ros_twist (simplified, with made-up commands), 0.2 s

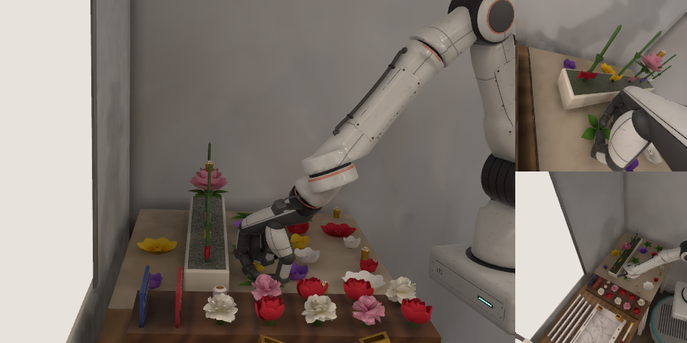R 588 -62 3, 0 0 -100, 44 -90 0, 2, tips 24 49 154, 26 82 156, 9 62 101, -14 57 90, -30 56 81. Base. Camera 1030 1157 553, -32 -92 -24, -95 31 5

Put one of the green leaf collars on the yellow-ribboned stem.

twist: {linear: {x: 0.000, y: 0.003, z: 0.022}, angular: {x: 0.00, y: 0.00, z: 0.00}}
gripper: {position: 0.000}
thumb: {thumb_x: 0.000, thumb_y: 0.000, thumb_z: 0.000}
index: {index_x: 0.000, index_y: 0.000, index_z: 0.000}
middle: {middle_x: 0.000, middle_y: 0.000, middle_z: -0.012}
ring: {ring_x: 0.000, ring_y: 0.005, ring_z: -0.010}
little: {little_x: -0.001, little_y: 0.005, little_z: -0.006}
cmd_vel: {linear: {x: 0.000, y: 0.000}, angular: {z: 0.00}}
